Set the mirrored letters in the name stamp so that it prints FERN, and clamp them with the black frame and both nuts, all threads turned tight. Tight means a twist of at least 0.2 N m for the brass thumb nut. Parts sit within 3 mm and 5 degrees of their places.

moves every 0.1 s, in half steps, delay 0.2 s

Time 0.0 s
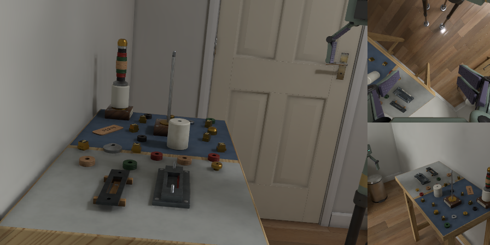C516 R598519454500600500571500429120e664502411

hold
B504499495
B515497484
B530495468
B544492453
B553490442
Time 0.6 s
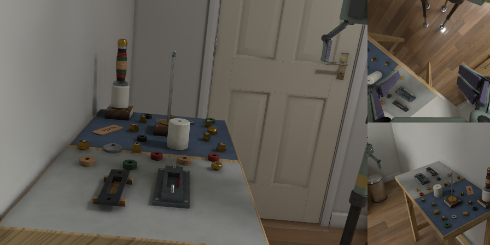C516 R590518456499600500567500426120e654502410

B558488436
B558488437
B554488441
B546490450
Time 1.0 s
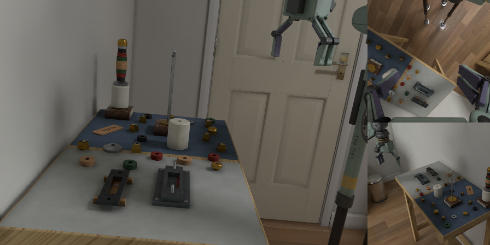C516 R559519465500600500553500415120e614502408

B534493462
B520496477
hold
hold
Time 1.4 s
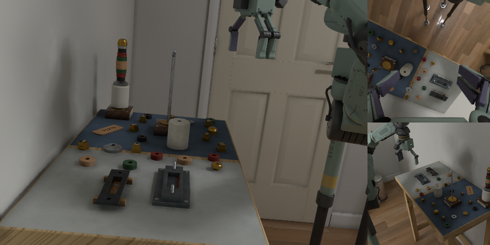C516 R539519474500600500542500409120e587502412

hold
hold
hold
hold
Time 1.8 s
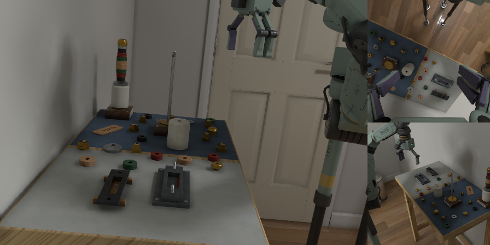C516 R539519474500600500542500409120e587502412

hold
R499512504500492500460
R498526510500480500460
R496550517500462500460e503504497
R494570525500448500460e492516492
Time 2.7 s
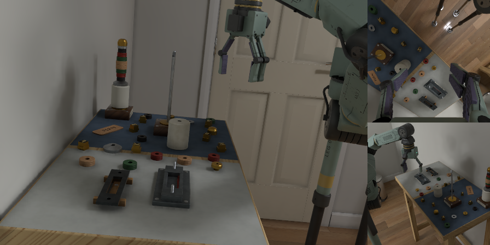C516 R537537480500600499578500438083e583507409

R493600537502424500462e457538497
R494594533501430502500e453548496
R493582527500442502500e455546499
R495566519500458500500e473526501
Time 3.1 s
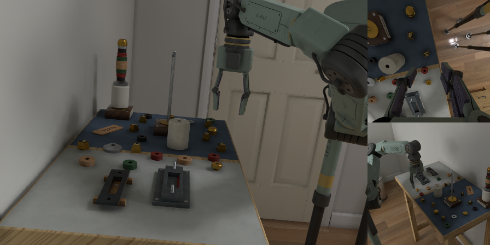C516 R535561489500600500600500495042e573515409

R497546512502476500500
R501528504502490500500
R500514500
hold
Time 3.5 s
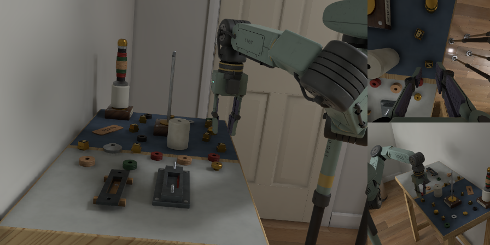C516 R535572492500600500599500515032e569519409

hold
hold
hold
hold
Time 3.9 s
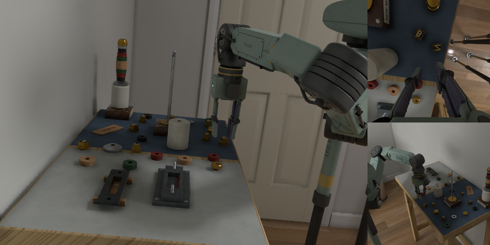C516 R535573492500600500599500516032e569519409

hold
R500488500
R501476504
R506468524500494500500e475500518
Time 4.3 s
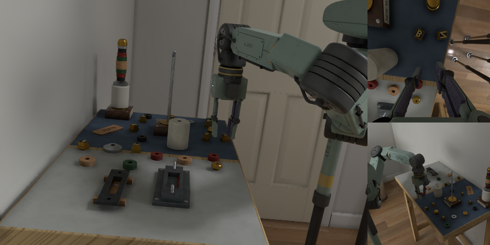C516 R535572492500600500599500515032e569519409

R512466549500488500500e456494534
R519480573500484500500e440490551
R522496584498480500500e430492563
R516520568500484500500e437512552
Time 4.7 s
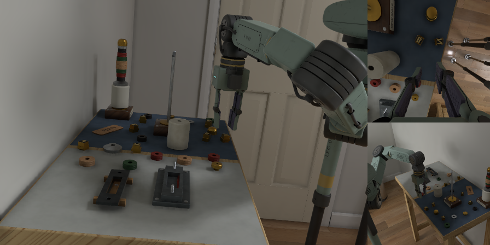C516 R536566499500600500598500521032e561517416

R510534542500490500500e451530531
R506534518e470530511
R501524504
R500512500
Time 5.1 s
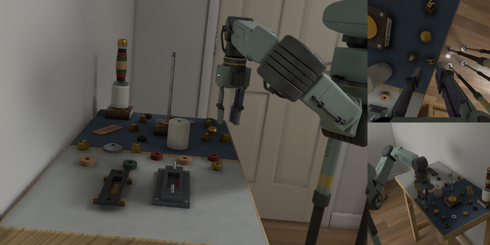C516 R539570512500600499595500531032e550521424

R500504500
hold
hold
R501506504
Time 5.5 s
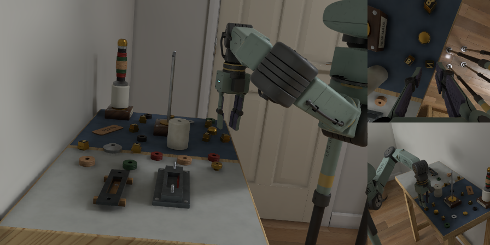C516 R539573512500600500595500531032e550522423

R500516508
R500526508
R500530506502500500496
R500524502
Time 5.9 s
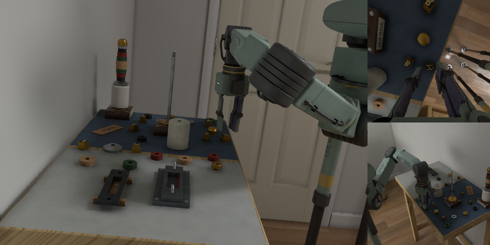C516 R539577514500600500595500531032e549523424

R500516500
R500508500
hold
hold
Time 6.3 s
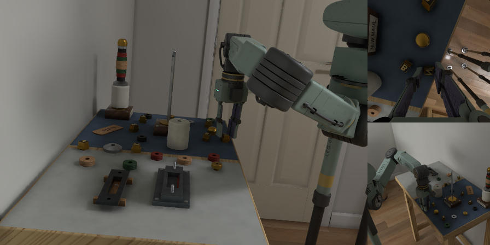C516 R539580514500600500595500531028e548525424

R500500500500500500485
hold
hold
hold
R500500500500500500492
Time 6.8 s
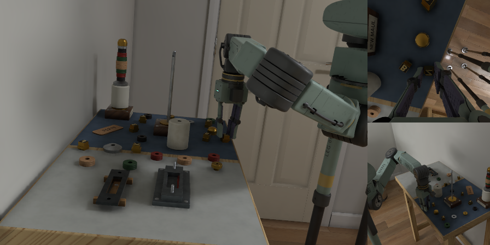C516 R540580514500600500595500531018e548525424

hold
hold
hold
R500488500
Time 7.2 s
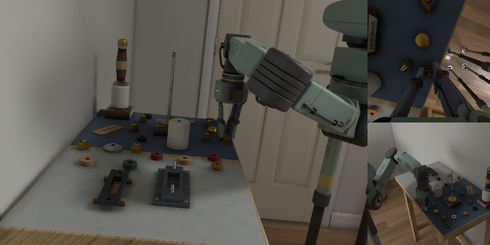C516 R540580514500600501595500531017e548525424

R499472498
R494450484500502500500
R488436468500504500500
R475446436498506500500
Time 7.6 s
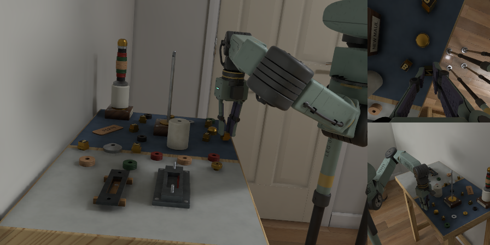C516 R539576513500600501595500531017e550523423

R463468410498510500500
R457486394500510500500e566522434
R455496392500510500500e574514438
R457500392498512501500e579498448
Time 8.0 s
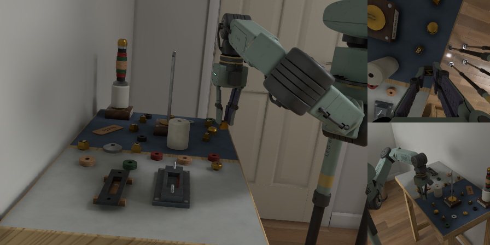C516 R532566495500600501597500525017e561526412

R457502392498512501500e572498459
R455500392498510500500e571492466
R455500392500510500500e561498472
R455500392500512502500e547510477
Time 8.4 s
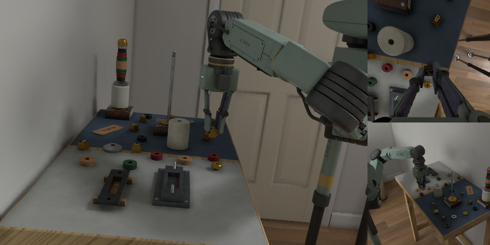C516 R524566475500600501598500517017e577526402

R455502392500512502500e543496484
R456502390498512500500e538492489
R457500394498510501500
R458504398500510502500
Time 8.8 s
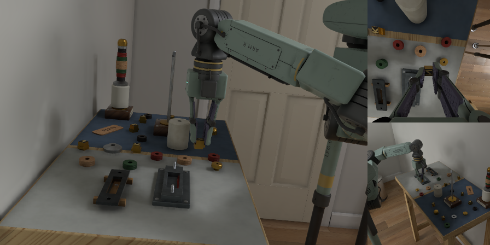C516 R514566448501600501600499508017e586526398

R459508403500510502500e509502496
R468518422498508501500e510488501
R477524445498506501500e506496500
R485528469
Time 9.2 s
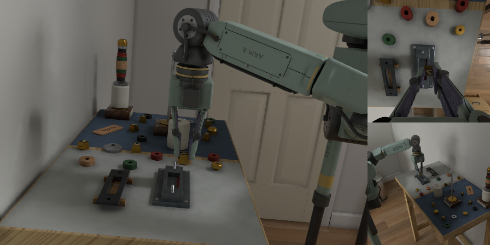C516 R507567429500600502600500502017e589527397

R493524488
hold
R500504502
R500500502
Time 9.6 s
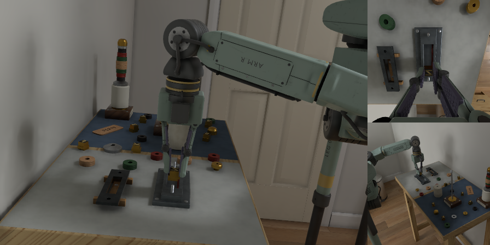C516 R504572424500600501600500500017e589529397

hold
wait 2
R500502500
R499506498
R499510498500500498500
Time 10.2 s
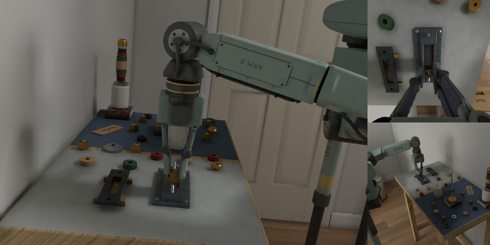C516 R504572424500600501600500500017e589529397

R500512498
R500510500
R500510500
R500510498
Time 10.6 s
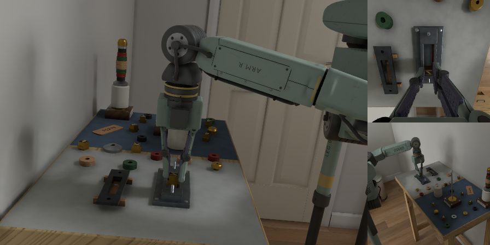C516 R504575423500600501600500500017e589530396

R499510496
R497508495
R499508498
R499508498
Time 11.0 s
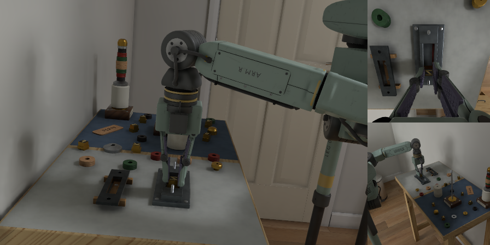C516 R504576423500600501600500500017e588531396

hold
hold
R500500500
hold
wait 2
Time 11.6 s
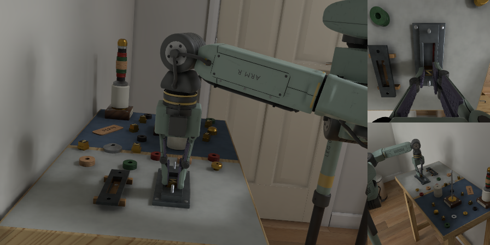C516 R504577423500600501600500500017e589531396

R500502500500500500510
R500502498500500500507
R500504498
hold
R500496500
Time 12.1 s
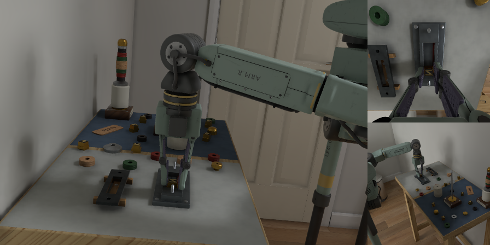C516 R504578422500600501600500500024e589532396

R500484500
R502474509500496500508
R510466535500486500500
R521466565500476500500
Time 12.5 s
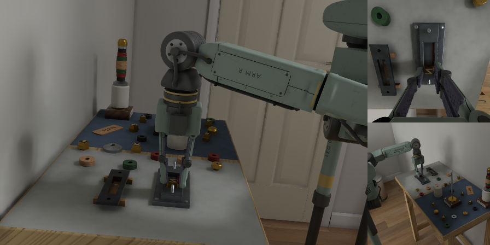C516 R504575423500600501600500501025e589530396

R528472592500468500500
R533482605500462500500
R534490610500458500500
R533494612500458500500e479470519
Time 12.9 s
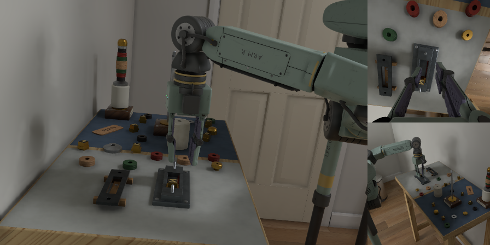C516 R509569441500600501597500523032e588523399

R535496614500458500500e465488518
R534496610502458499500e458494520
R535498612502454499500e448496524
R535498612500452498500e437504527
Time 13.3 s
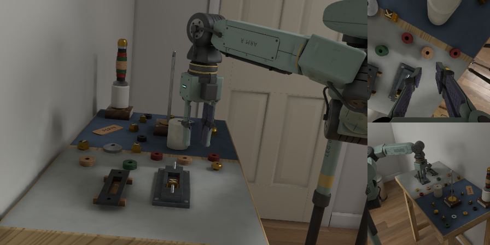C516 R516568465499600500586500552032e582518403

R533500612500450500500e431504534
R531502611502448500500e429502542
R529504613502452500500e419506552
R524504616500460498500e409510564
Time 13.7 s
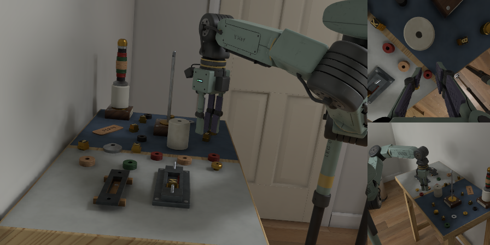C516 R523568488499600500562501579032e568518411

R516504614500474498500e408512576
R510504614e421498585
R507502617502496500500e423504592
R507502617e425514599
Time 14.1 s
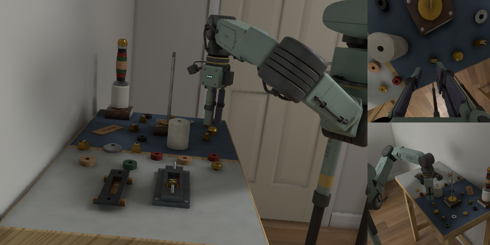C516 R527569513500600499545501589032e549519427

R507506611502502500500e440508598
R505508600
R503510583
R501514562
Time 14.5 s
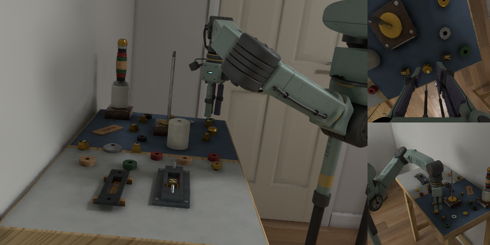C516 R529570537500600499545500589032e536519448

R499516535
R500514516
hold
R500502500500502500500
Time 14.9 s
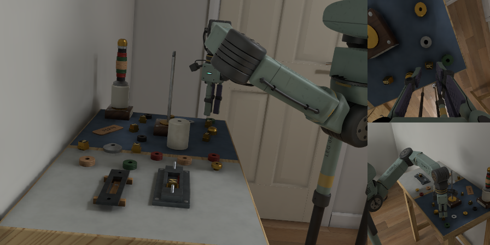C516 R529573546500600500545500589032e533519456

hold
hold
R498508500500496500500
R498516500500492500500
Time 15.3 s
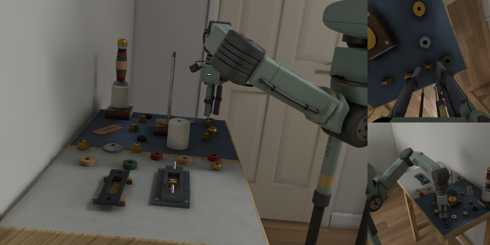C516 R529573546500600500546500589032e533519457

R498526500502492500500
R500530500502496500495
R500524498500498500500
R500516500
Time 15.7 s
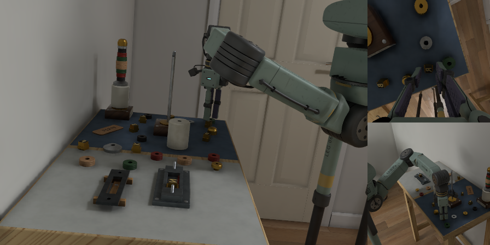C516 R529578546500600500542500591032e532521456

hold
hold
R500500500500500500485
hold
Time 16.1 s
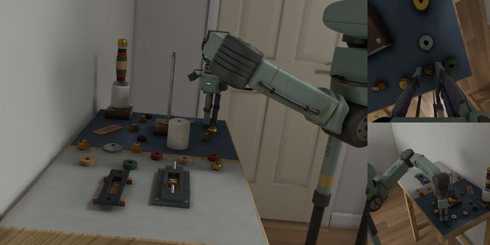C516 R529580546500600500541500591027e532522456

hold
hold
hold
R500498500500500500492
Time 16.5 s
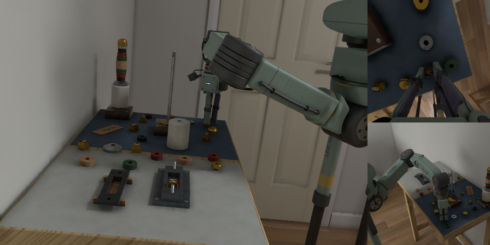C516 R529580546500600500541500591018e532522456

hold
hold
hold
R500488500
R501474496
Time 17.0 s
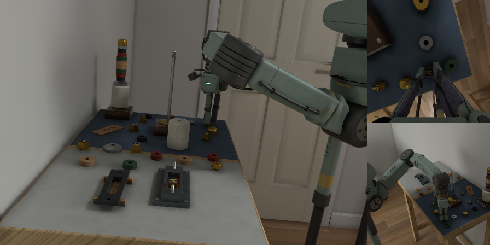C516 R529580546500600500541500591017e532522456

R499454481500504500500
R498442460500510500500
R498450427500516500500
R499466401500522500500e531516413
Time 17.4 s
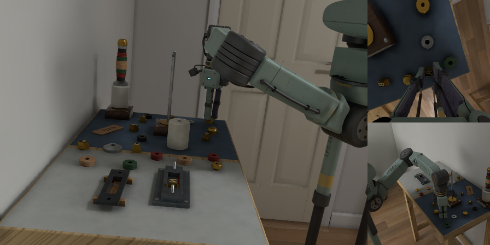C516 R529573544500600500543500590017e535519452

R497482390499524498500
R496490386499526498500
R495496383498528500500
R494500385498528500500e563526409
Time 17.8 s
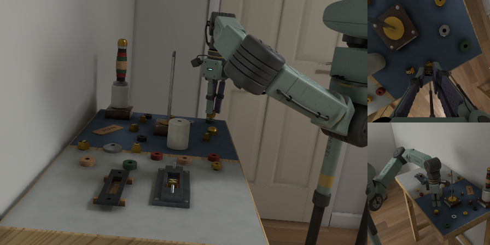C516 R528566523500600501557499582017e543524432

R490502386498526500500e576510414
R486500385498526500500e589496419
R480498385498528500500e581502432
R472500390498528500500e578500444
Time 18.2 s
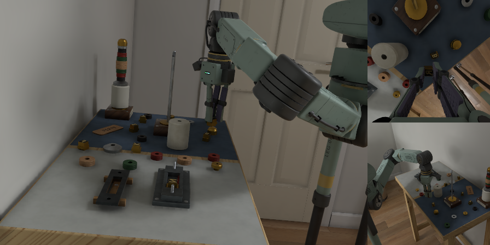C516 R526566495500600501574500567017e559527413

R465500388498530501500e580490454
R464500392497532503500e571492464
R462498391497536503500e566496469
R461500393497536503500e556500475
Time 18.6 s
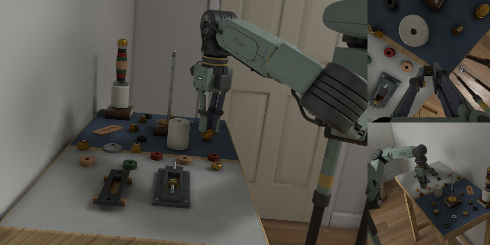C516 R521565474499600500586501552017e575527403

R461502393499536506500e545510478
R460504391499538506500e544504482
R461506395499536504500e534504488
R465506404497534505500
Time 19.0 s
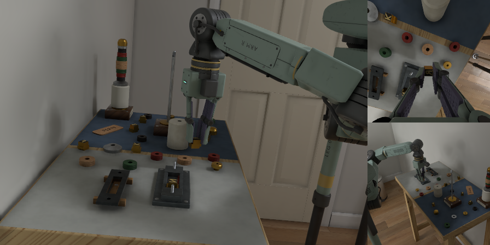C516 R513566450497600500596503527017e586528398

R471510420497530505500
R477516438499522504500
R486520465500514502500
R493518488
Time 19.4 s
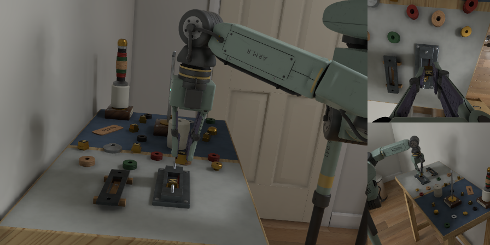C516 R506567431494600500600506504017e590532396

R499510498
hold
hold
hold
